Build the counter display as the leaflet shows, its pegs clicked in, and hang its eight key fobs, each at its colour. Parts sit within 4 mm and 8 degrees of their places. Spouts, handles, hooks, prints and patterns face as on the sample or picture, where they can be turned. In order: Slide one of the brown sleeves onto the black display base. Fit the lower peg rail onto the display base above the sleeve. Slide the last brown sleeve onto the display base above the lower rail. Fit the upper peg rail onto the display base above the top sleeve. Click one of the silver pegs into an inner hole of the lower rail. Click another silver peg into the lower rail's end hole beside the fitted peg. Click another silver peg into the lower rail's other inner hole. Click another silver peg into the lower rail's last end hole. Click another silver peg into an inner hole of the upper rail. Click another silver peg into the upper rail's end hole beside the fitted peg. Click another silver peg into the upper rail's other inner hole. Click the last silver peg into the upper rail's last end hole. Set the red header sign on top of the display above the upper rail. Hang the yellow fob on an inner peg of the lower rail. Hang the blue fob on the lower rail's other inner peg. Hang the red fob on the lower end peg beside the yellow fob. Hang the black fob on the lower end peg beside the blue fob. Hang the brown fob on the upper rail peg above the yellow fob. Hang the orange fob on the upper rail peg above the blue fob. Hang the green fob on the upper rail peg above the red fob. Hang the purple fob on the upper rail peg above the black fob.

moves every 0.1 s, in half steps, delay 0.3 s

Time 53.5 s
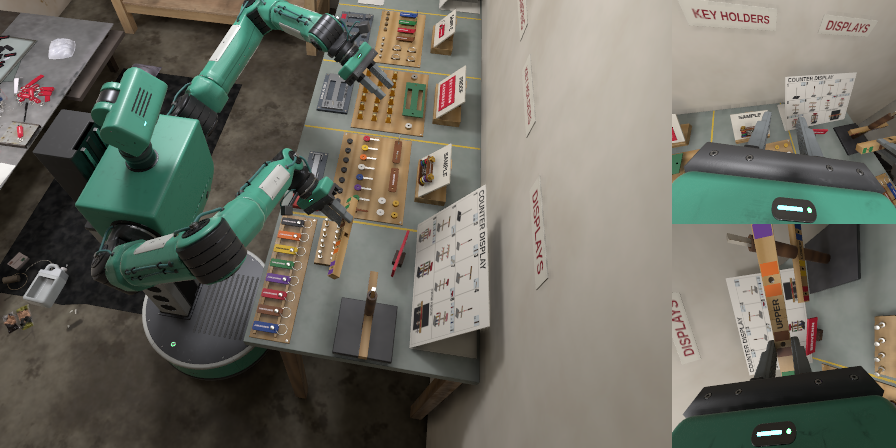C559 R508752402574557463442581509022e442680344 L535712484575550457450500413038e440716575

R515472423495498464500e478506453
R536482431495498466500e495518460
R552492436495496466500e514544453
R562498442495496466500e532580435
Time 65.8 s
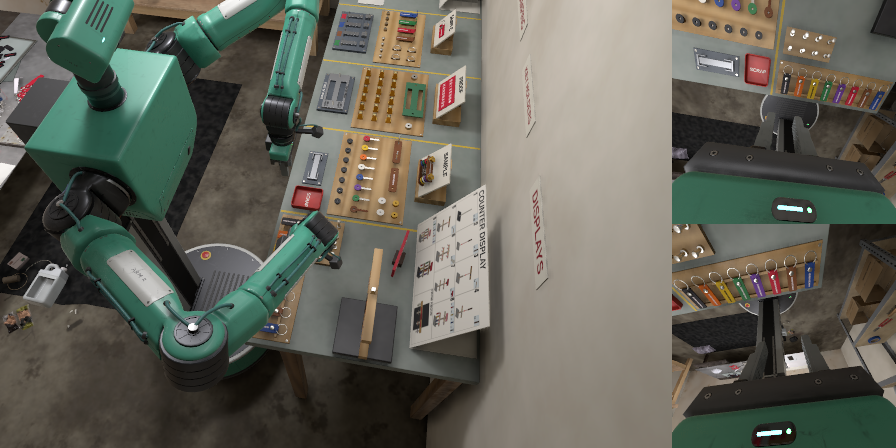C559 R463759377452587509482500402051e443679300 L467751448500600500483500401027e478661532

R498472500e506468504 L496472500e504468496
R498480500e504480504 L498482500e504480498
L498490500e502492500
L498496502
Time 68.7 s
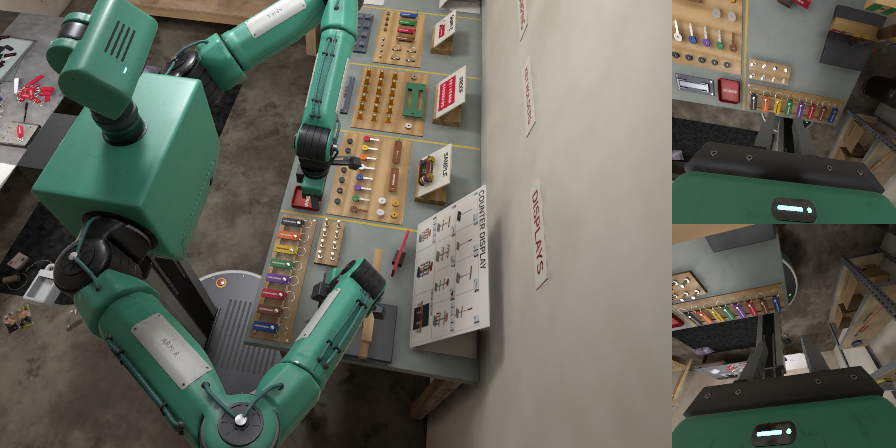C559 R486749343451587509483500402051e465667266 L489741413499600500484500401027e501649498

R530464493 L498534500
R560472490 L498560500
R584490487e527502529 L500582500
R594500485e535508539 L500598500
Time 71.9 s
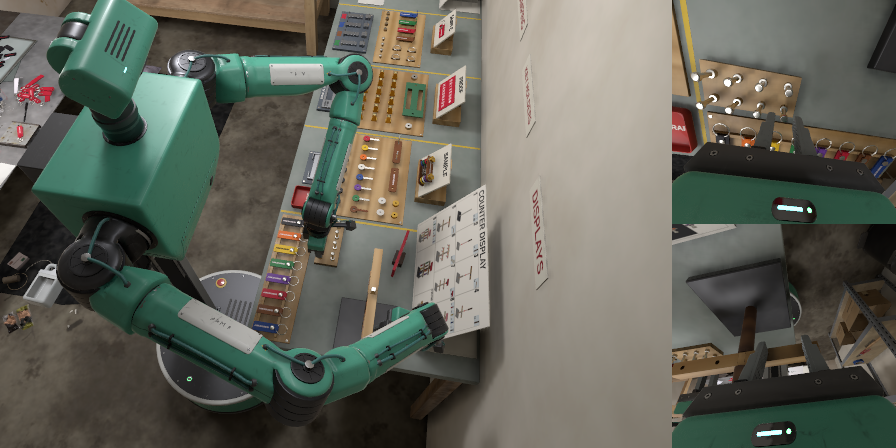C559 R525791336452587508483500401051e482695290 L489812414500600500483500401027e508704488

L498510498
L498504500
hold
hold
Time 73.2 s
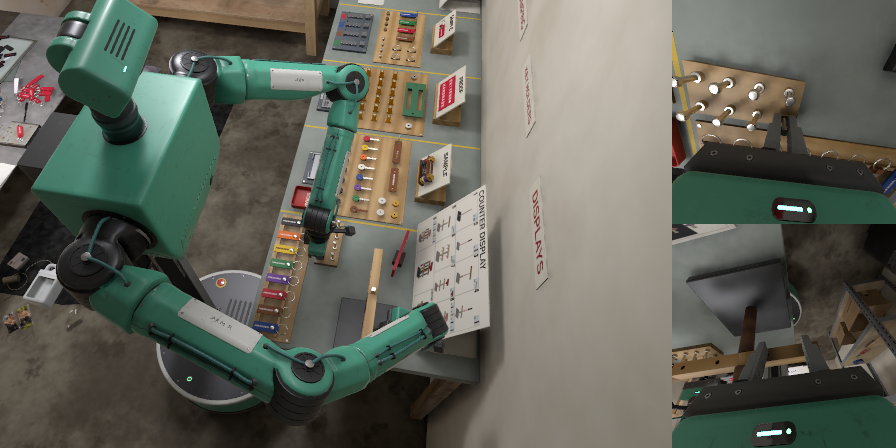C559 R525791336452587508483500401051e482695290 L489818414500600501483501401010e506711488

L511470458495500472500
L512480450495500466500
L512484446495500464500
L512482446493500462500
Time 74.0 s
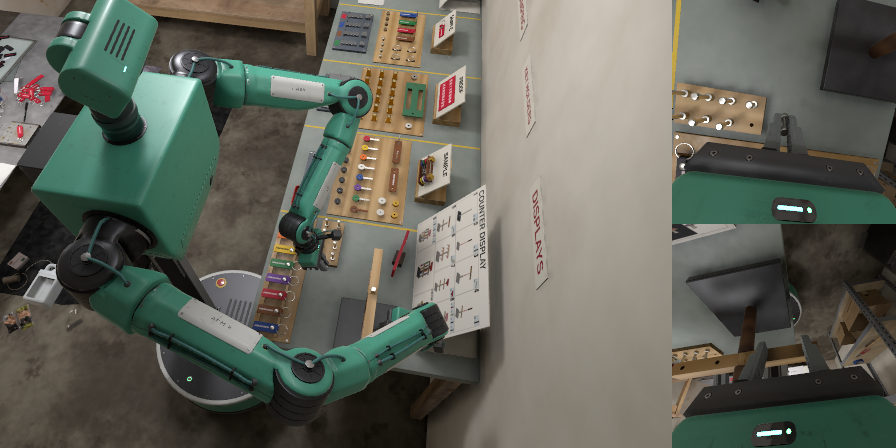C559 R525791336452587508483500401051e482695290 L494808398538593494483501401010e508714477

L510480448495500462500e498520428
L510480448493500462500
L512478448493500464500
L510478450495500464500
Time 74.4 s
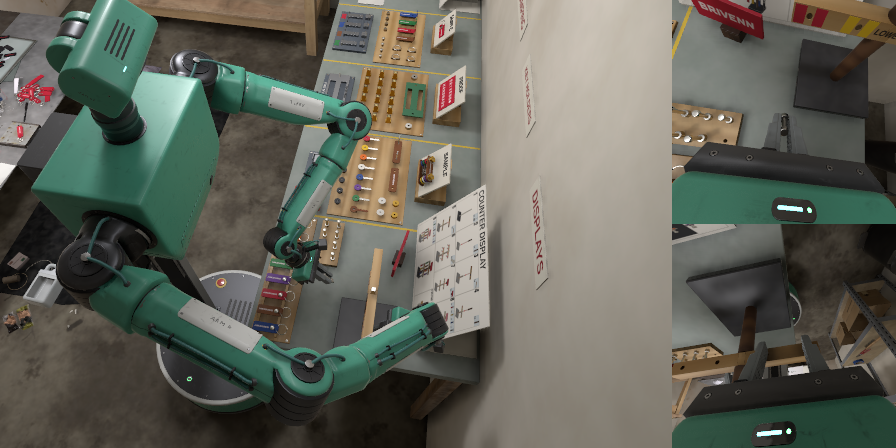C559 R525791336452587508483500401051e482695290 L497804386562578491483502401010e508720464

L508478450495500462500
L508478448493500462500
L508478448493502464500
L506478450493502464500e474522447
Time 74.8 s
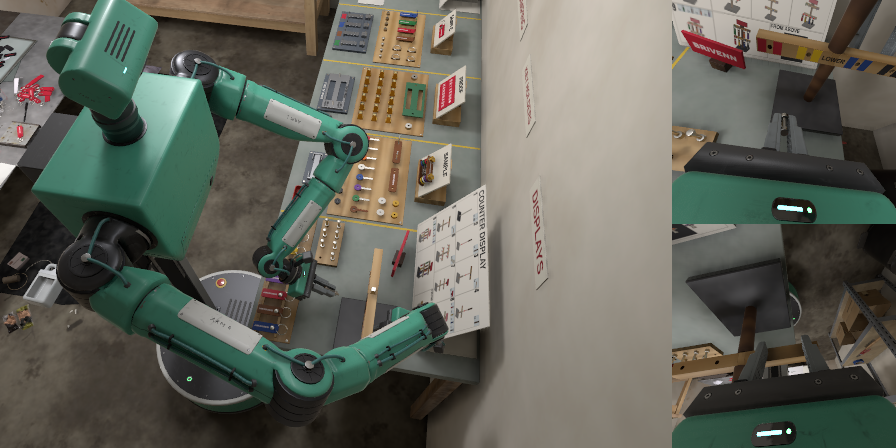C559 R525791336452587508483500401051e482695290 L500799375581557488484502401010e505724448

L506478450493500464500e467538463
L506476450493500464500e463548475
L507478452495500464500e465544475
L511478456495500466500e467534473
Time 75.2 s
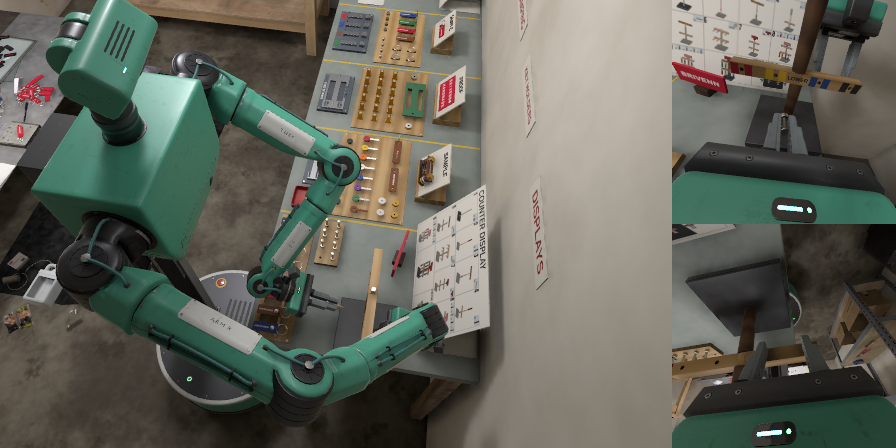C559 R525791336452587508483500402051e482695290 L502795362594532485483502401010e501729434

L521482461495502472500e476524485
L531486471497502482500e486518498
L531492483498502492500e492518512
L530496493498500496500e495516520
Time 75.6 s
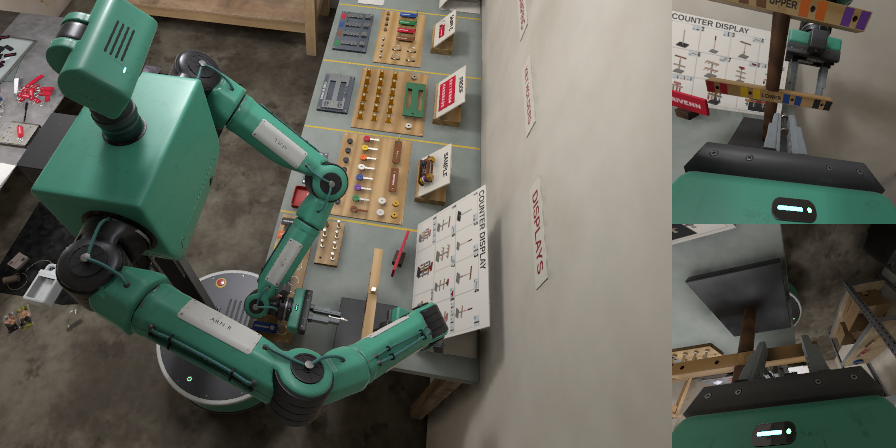C559 R525791336452587508483500401051e482695290 L505790352599506485484502401010e493738428

L516498500e496510514
hold
hold
R494496502 L504498502
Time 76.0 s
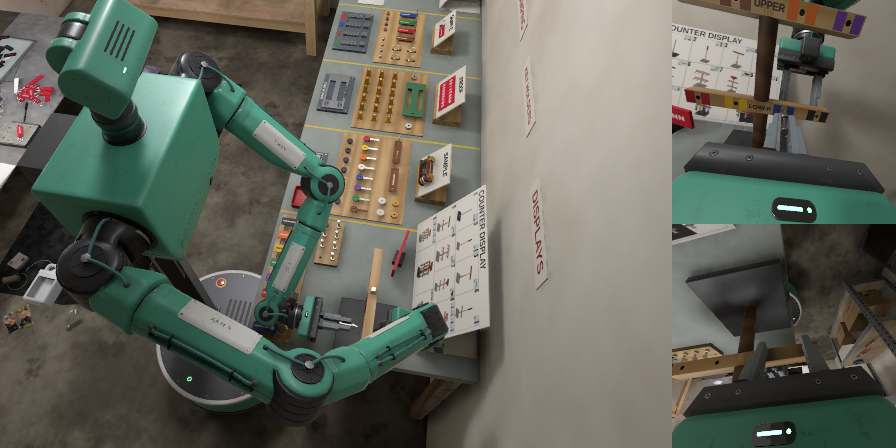C559 R525791336452587508483500401051e482695290 L512789348599499484484502401010e490742429

R492496502 L510498502500498500500e496510508
R494498502500500498500 L510498502e492514512
L508498502e492512510
R496498504 L508498502
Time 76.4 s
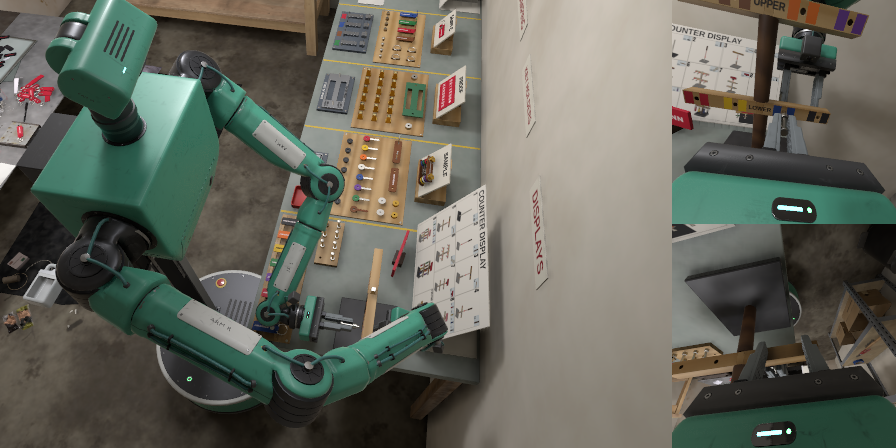C559 R524791336452587508483500401051e482695289 L513789348599499484484502401010e490743430

R494498504 L510498502
R492498502 L514498500
R488498502 L516498500
R484500504 L518498499
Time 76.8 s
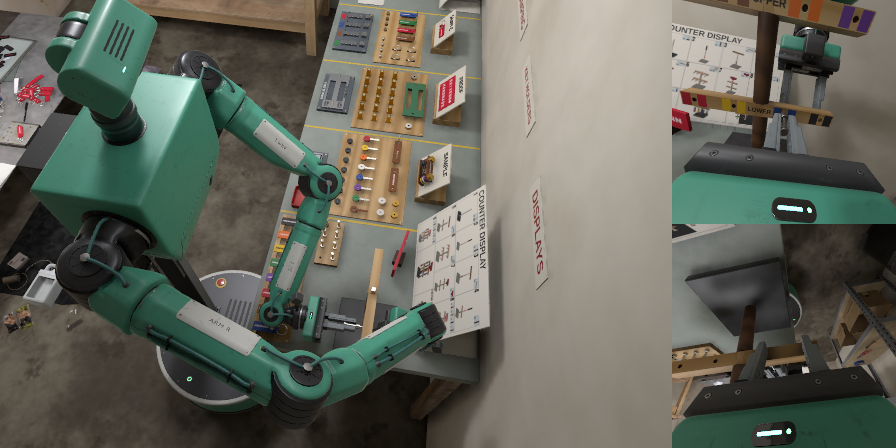C559 R524791336453588508483500402051e482695289 L515789348599500485485502401010e489745432

R482500507 L522498499
R480502507 L524496499
R480502507 L524496501
L524494501
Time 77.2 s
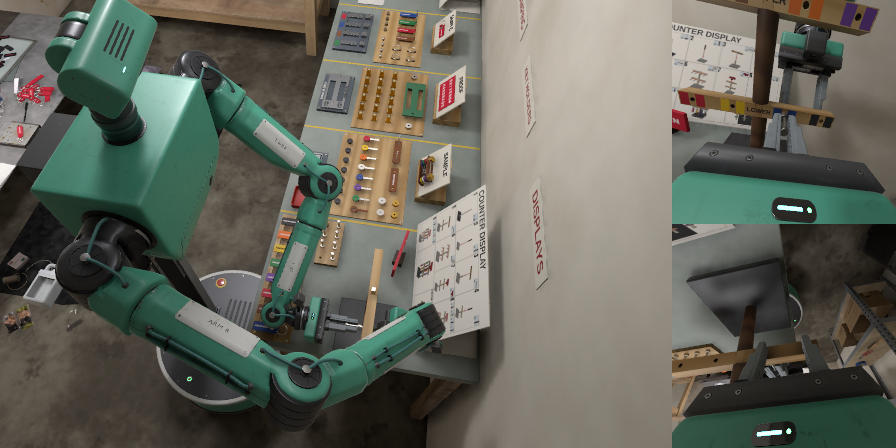C559 R524790336454588509482500402051e482694288 L516790347599500485485502401010e489745432

hold
R484504504 L518494501
R490504504 L512494504
R494504504 L506494504
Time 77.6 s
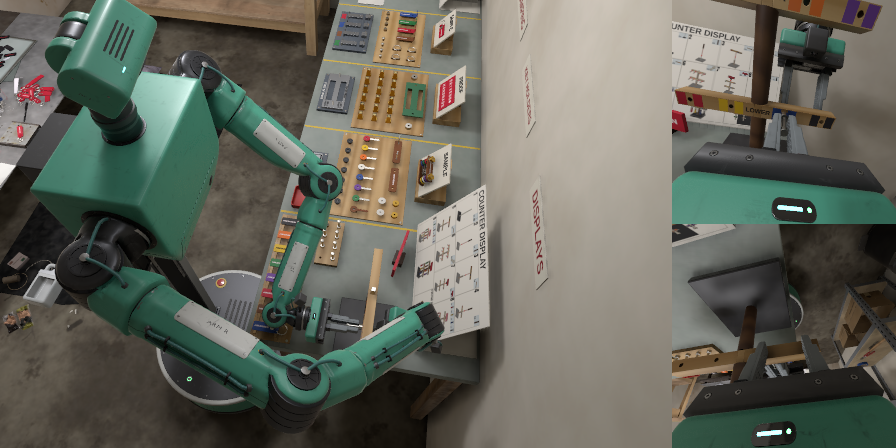C559 R524790336455589509481500402051e481694287 L516790347599500484484502401010e489745432

R496500502 L500496504
R496498502 L498496504
hold
hold
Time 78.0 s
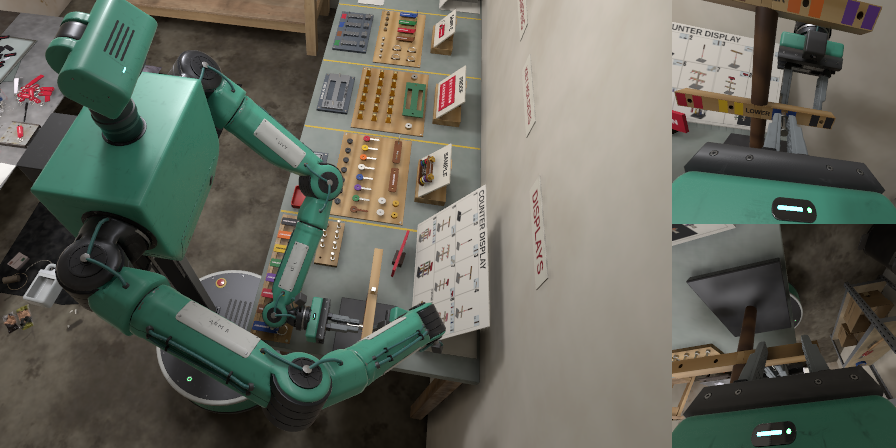C559 R524791336454588509482500402051e482695288 L517790347599500485485502401010e489745432

hold
L498498504500498498514
hold
L498498502500500500500
hold
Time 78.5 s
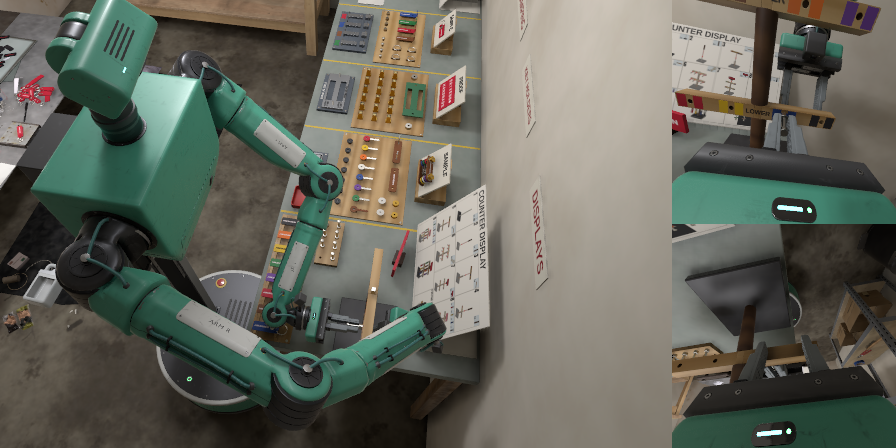C559 R524791336453588508483500402051e482695288 L516790347599500485485502401010e489745432

L490498504
L474498507e486520510
L458498511500500502500e475538525
L447500520500500506503e467548539
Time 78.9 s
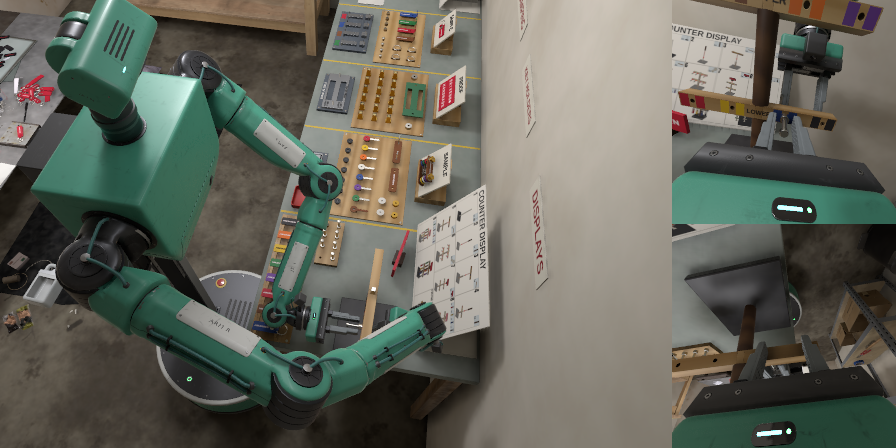C559 R524791336453588508483500401051e482695288 L517789348599499485485502401024e489745432

L451504530502500514500e469544549
L469508541503500522500e484528557
L487512546505500528500
L496514550505500532500
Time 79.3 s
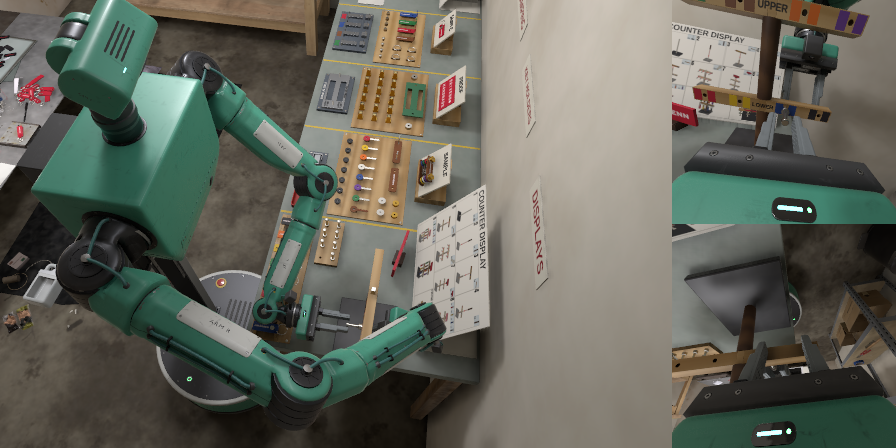C559 R524791336453588508483500401051e482695288 L508790350599502485485502401025e484752437

L498516552505500534500
L498516550505500534500
L498514550507498534500
L498514552507500536500
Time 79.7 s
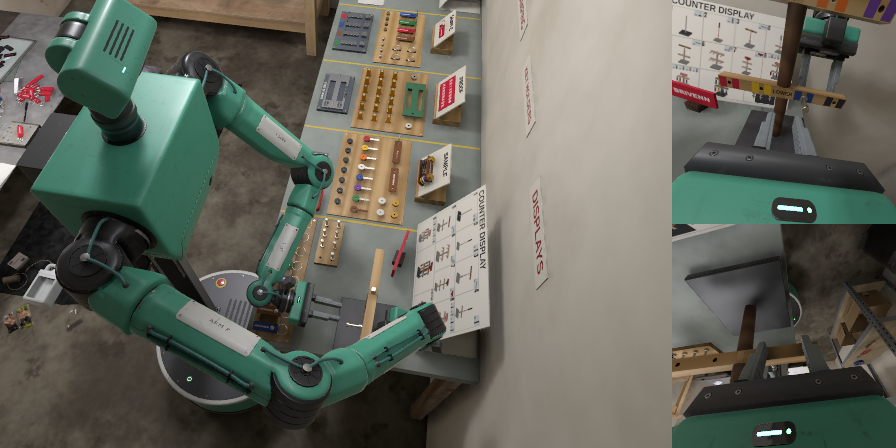C559 R524791336453588508483500401051e482695289 L504793359596523486485502401027e483755450

L496512552505500536500
L496512550505500534500
L496514550507500534500
L496514552507500536500
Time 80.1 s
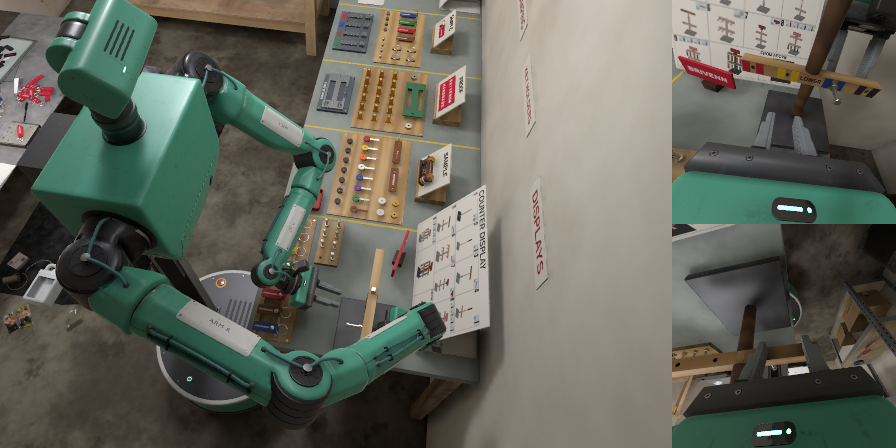C559 R524791336453588508483500401051e482695288 L504796370586549488484503401027e484754464

L494512552505500536500
L494510550505498534500
L494510550507498534500
L494510550507500536500
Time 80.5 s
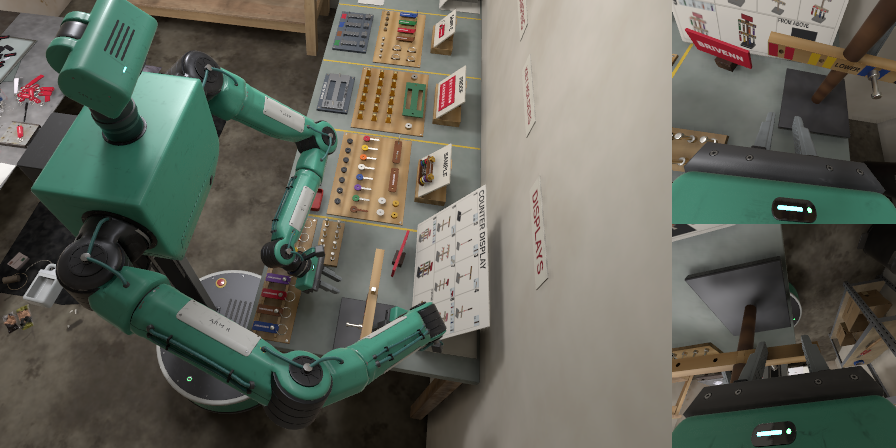C559 R524791336453588508483500401051e482695288 L503800382570571490484503401027e485751476

L492510550505500536500
L492510550505500536500
L492510550505500536500
L492510552507500534500
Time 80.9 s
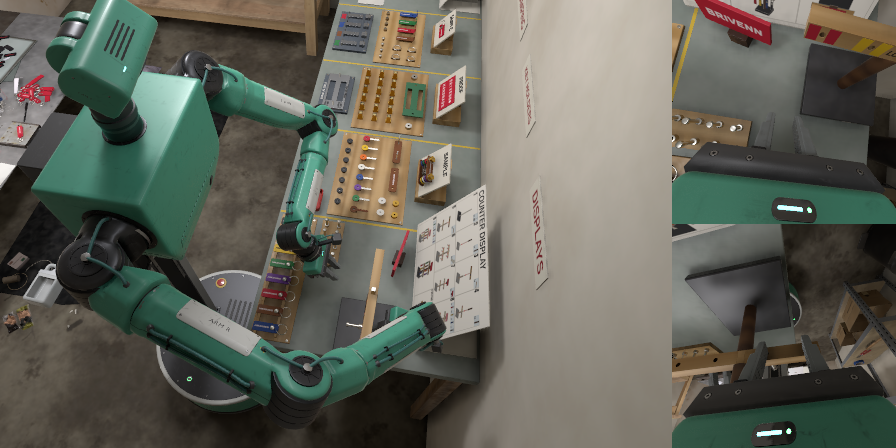C559 R524791337453588508483500401051e482695288 L502802393548588494484502401027e485746488

L492508550507500534500
L491506548505500534500
L493504538505500528500
L495502526503500518500
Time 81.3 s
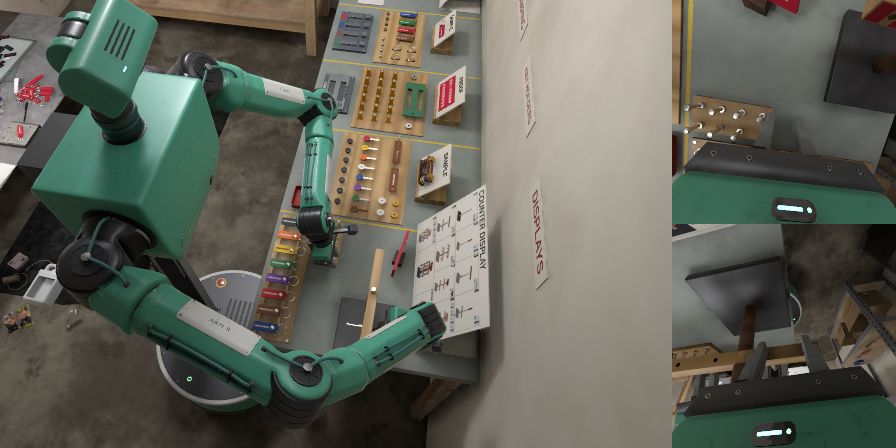C559 R524791337453588508483500401051e482695288 L500804404523597498484502401027e485741497

L496500514502500510500
hold
hold
hold
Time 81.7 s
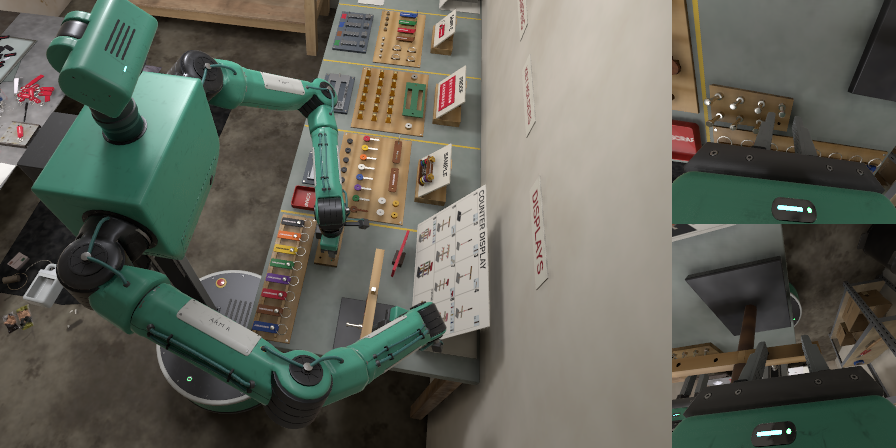C559 R524791337453588508483500401051e482695288 L499806413502600501483501401027e485738503

hold
L496508500
L496520500
L496536500
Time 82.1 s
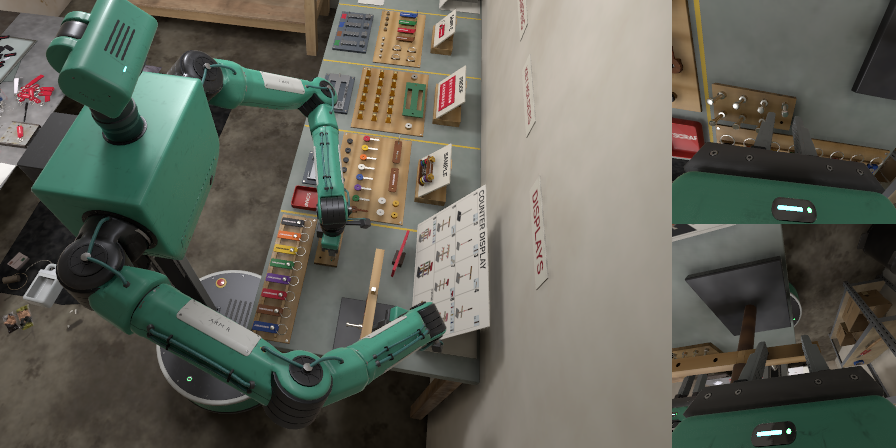C559 R524791337453588508483500401051e482695288 L499806413500600501483501401027e485737503

L498546498500500500500
L498544498
L496534500
L498520500
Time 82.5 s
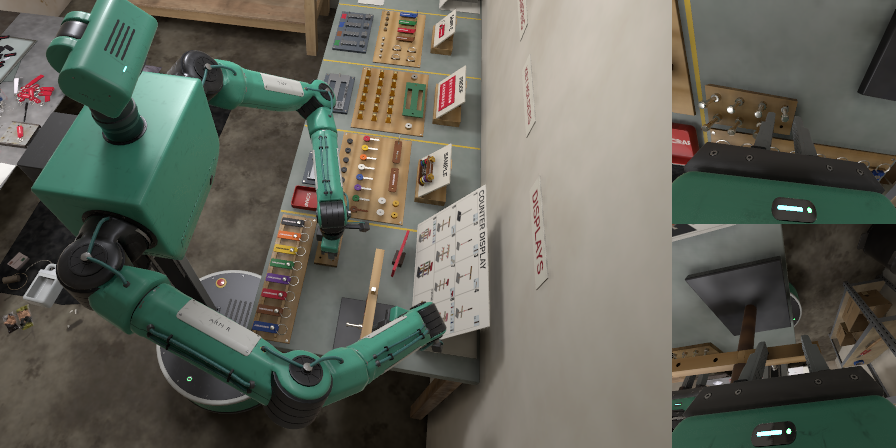C559 R524791337453588508483500401051e482695288 L499812413500600501483502401027e484739502

L498510500
hold
hold
L498498500500500500474
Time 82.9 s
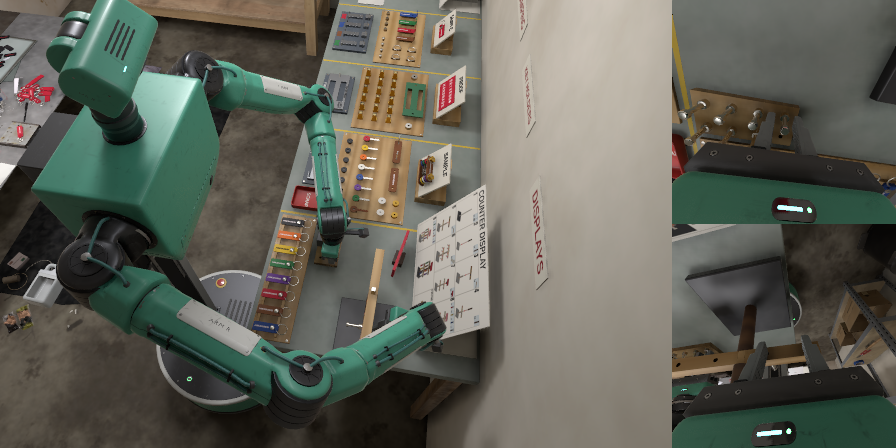C559 R524791337453588508483500401051e482695288 L499819413500600502483502401027e482742501

hold
hold
hold
L498496498
